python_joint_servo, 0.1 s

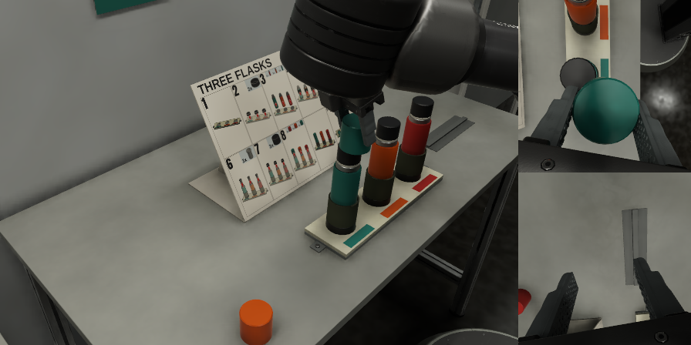R joints 131 53 -126 121 -77 19 64, 438 -382 271, 0 0 -100, -100 3 0, 56. L joints 114 53 -105 127 -69 27 -125, 402 256 264, -13 -31 -94, -92 38 0, 52. Torso joints 761. Base. Camera 115 932 687, 48 -66 -58, -81 -59 0
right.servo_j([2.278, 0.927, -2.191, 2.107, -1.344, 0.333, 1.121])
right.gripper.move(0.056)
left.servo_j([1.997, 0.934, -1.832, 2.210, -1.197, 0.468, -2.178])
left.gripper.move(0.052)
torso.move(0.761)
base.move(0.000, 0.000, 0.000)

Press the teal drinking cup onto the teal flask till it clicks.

right.servo_j([2.277, 0.928, -2.193, 2.103, -1.343, 0.332, 1.115])
left.servo_j([1.963, 0.862, -1.822, 2.162, -1.175, 0.448, -2.155])
left.gripper.move(0.041)
base.move(0.000, 0.000, -0.001)
